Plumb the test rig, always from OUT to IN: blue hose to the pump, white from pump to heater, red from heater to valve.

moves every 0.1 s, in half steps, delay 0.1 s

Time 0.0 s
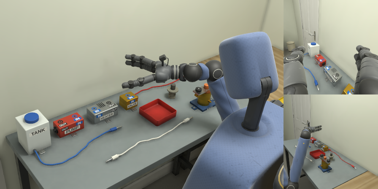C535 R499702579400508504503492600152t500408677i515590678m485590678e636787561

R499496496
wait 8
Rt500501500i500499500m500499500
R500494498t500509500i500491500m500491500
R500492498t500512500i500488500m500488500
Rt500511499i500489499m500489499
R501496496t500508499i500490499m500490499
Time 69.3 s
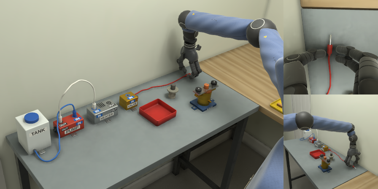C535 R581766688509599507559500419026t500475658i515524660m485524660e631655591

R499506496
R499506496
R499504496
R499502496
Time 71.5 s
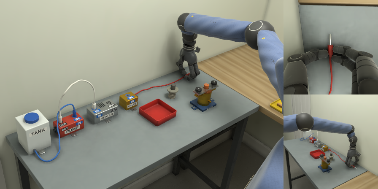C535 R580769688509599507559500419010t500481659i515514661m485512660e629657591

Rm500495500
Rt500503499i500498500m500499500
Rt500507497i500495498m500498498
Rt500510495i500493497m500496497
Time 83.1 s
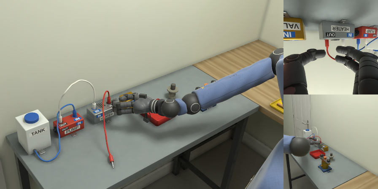C535 R490746586415528544451487414027t500474659i515524660m485524660e663685592

R513492439467490484500e516454499
R505498436465492484500e494452501
R500504433466494480500e474452503
R497502436470498477500
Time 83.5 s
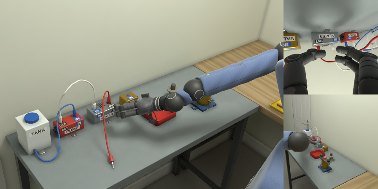C535 R492747573417546531454472416025t500475659i515524660m485523660e662675592

R497508438473504474500
R497510438475508472500
R497510438478510467500e404436499
R497510438482512465500e385426492
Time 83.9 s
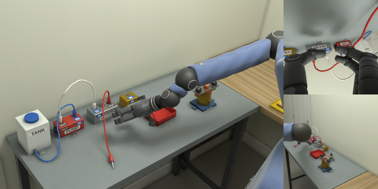C535 R492750560428566524444467424025t500475659i515524660m485523660e646664592

R497508438484514464500e378426485
R494506434484516464500e372432478
R492504432486520466500e367436471
R489502427488522466500e359444462
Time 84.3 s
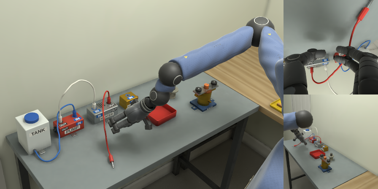C535 R492752547448583522429473435025t500475659i515524660m485523660e621650588

R486498421488524468500e359444452
R484496420490526469500
R482498420491528471500
R478506421491528471500e372452429
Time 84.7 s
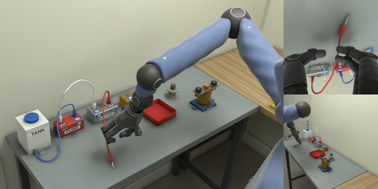C535 R490752534468592523416484448025t500475659i515524660m485523660e599641580

R480516431489526472500e384436419
R483524448488522476500e413452434
R488530468489518482500e443494463
R495528485490512488500e470518489
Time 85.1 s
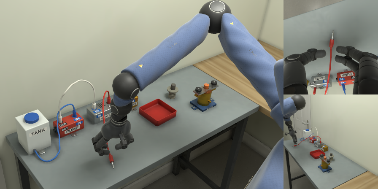C535 R486758520491598519406498467025t500475659i515524660m485523660e573630563

R499522494493506493500
R500510498
hold
R499498494500500500500
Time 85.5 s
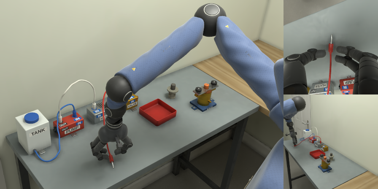C535 R486761520495599516405500469025t500475659i515524660m485523660e571633563

hold
hold
R500502500502500500500
R500506500504502499500
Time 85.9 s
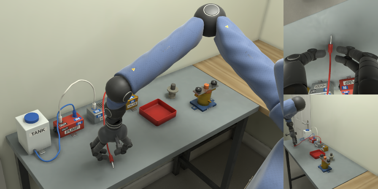C535 R486762520495599516405500469025t500475659i515524660m485523660e571633563

R498510500504502501500
R498510500504502501500
R500508500
R500508498
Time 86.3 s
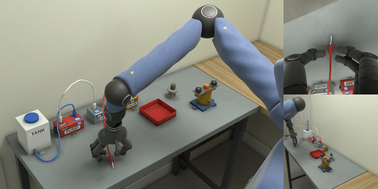C535 R486764521495598518404500471025t500475659i515524660m485523660e569634562

R500508498
R500508498
R500508500
R498508502
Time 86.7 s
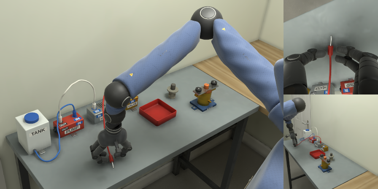C535 R486766521495598518404500471025t500475659i515524660m485523660e568635563

hold
hold
hold
R500498500t500505500i500495500m500495500
R498496502
